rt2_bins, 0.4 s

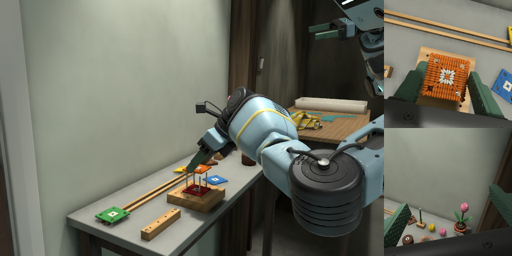R 387 -320 480, 94 29 -17, 33 -89 30, 110. L 578 272 102, 61 -2 -79, -4 -100 -1, 57. Camera 233 955 362, 46 -86 -21, -88 -47 1

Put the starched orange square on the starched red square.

0 128 128 128 128 128 128 0 129 128 123 128 128 128 147
